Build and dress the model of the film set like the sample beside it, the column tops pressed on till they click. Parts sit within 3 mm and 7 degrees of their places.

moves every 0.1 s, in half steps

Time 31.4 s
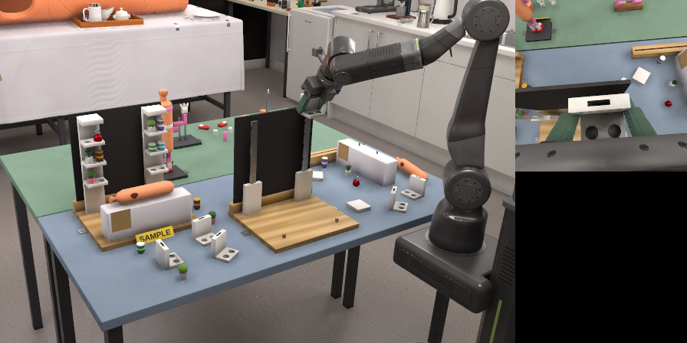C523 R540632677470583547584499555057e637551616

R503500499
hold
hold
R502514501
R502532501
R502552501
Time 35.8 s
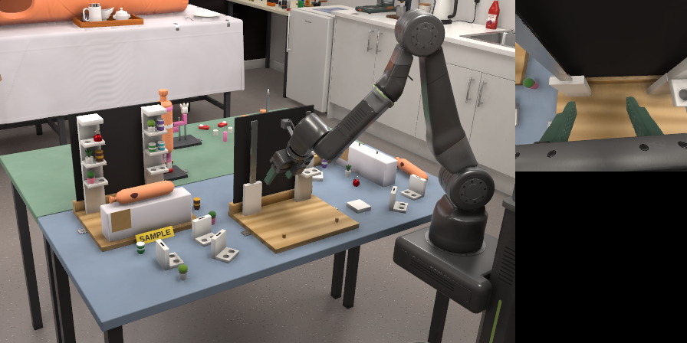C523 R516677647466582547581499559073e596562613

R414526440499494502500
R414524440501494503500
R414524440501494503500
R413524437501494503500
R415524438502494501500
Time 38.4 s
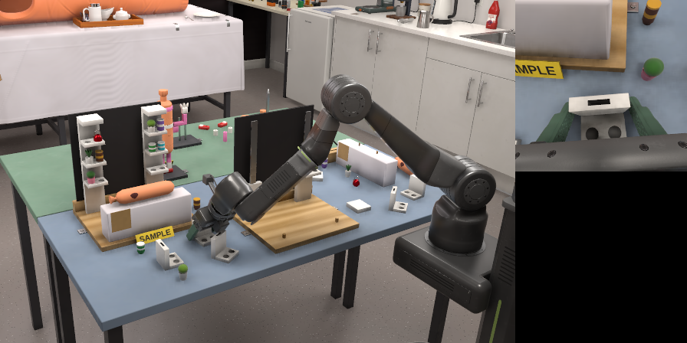C523 R464707620460580544574500567072e555599597

hold
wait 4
R502498501500500500492
hold
hold
R503480499
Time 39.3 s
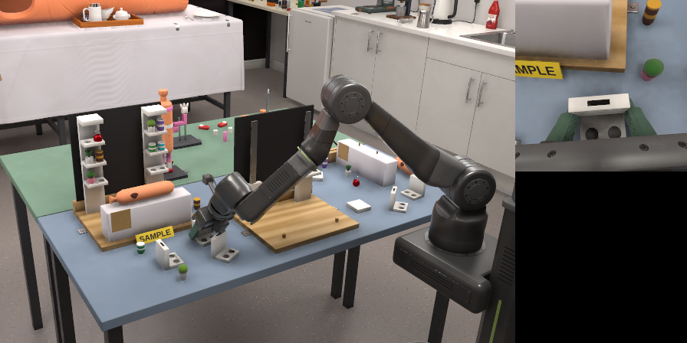C523 R465707620460580545574500567057e555599597

R503462499
R511442501
R521432507500502500500
R539420512500504500500
R552414517500506500500
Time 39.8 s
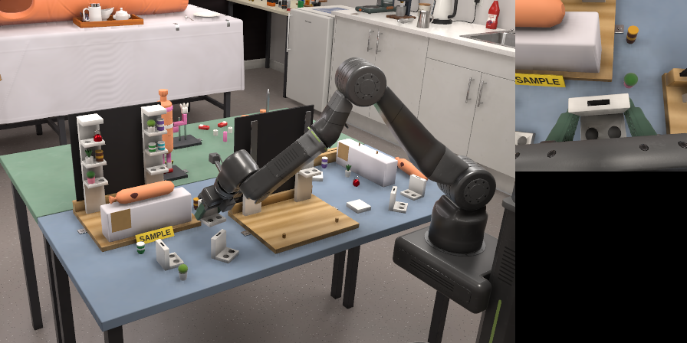C523 R470690622460580545576500566057e563588599

R559412521500506500500
R558412522501506498500
R557410524501506498500
R556410526500506500500
R556410528500508500500
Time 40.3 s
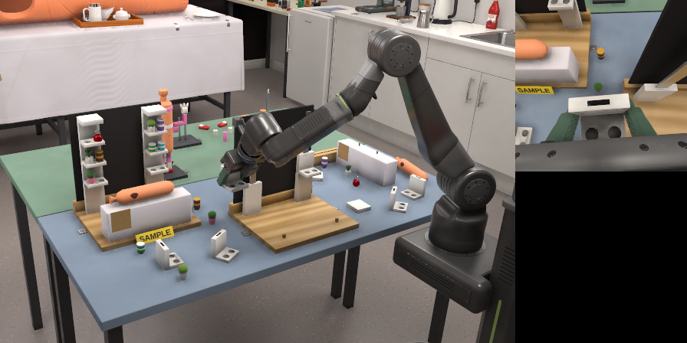C523 R484669627463580547578500562057e582571603

R552410530500508500500
R548408533500506500500
R546408536500506500500
R542410541503506499500
R537410545501506498500
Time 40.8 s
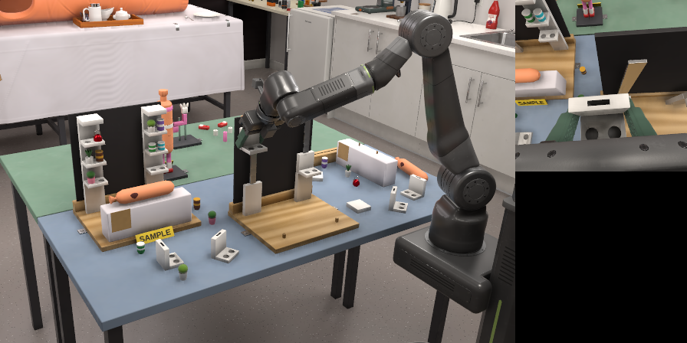C523 R497642638466580549582500557057e600560608

R529412552500506500500
R520418556
R506440553500504500500
R500462543
R497492526
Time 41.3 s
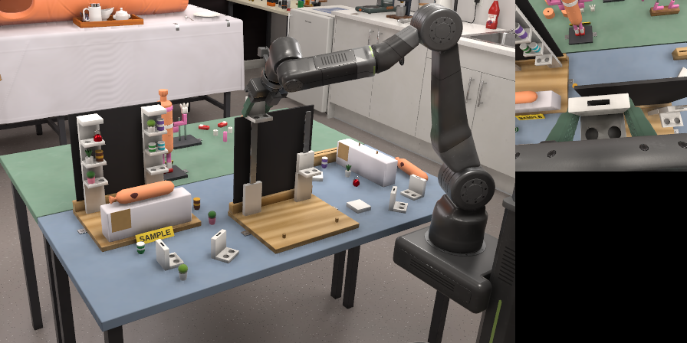C523 R500626650468580550584500554057e607557613

R500512513
R502514505
hold
hold
hold
hold
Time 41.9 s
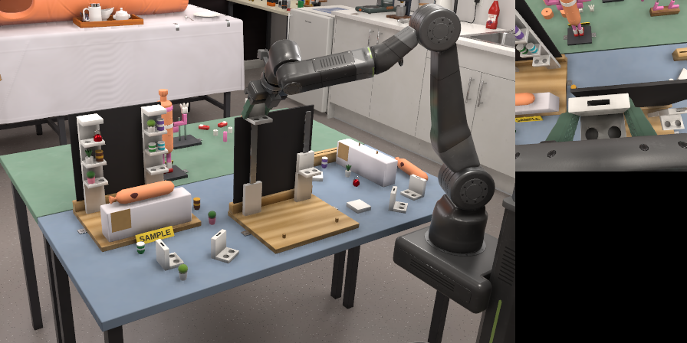C523 R500628652468580550584500554057e607558613

R501502498
R501506498
R503506499
R503504499
R502504501
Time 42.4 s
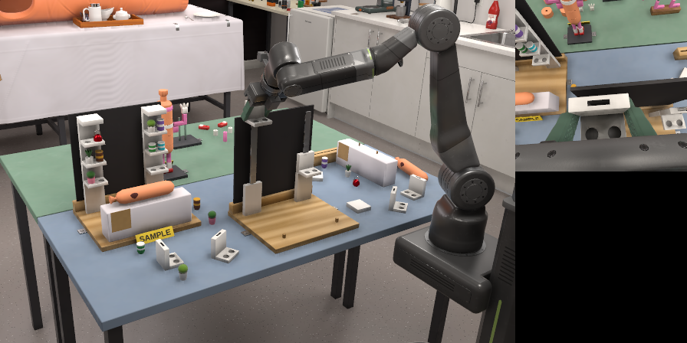C523 R499630651468580550584500554057e606558613

R502506501
R504506502
R503506499
R503504499
hold
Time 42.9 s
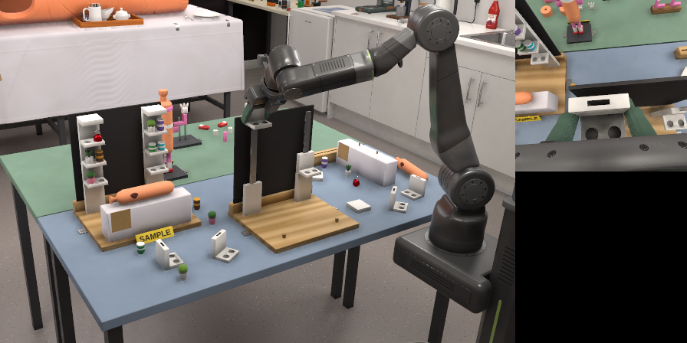C523 R500632651468580550584500554057e606558613

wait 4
R503496499
hold
hold
hold
R503512499
R503530499
R503554499
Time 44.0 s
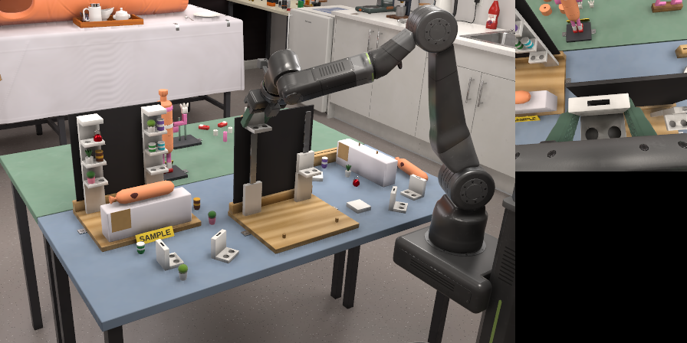C523 R499636651468580550584500554057e605558613

R503570499498500499500
R503578499
R503578499
R503580499
R504580500
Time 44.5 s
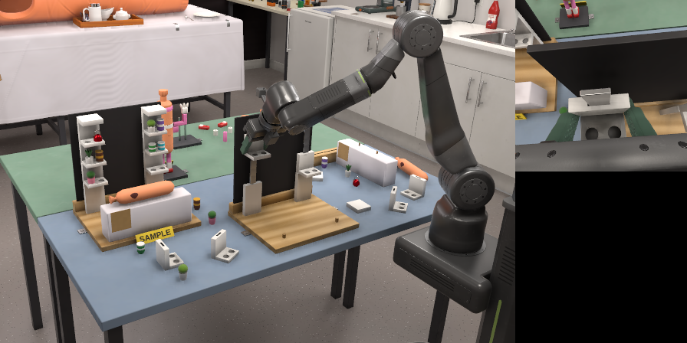C523 R499657651468580550584500554057e597562613

R504580500
R504578500
R503572499
R503562499
R503544499
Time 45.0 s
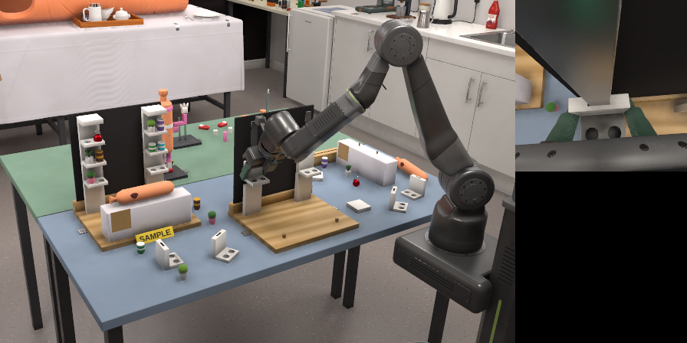C523 R499676651468580550584500554057e586568614

R503524499
R503510499
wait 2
R503498499500500500510
R503498499500500500509
hold
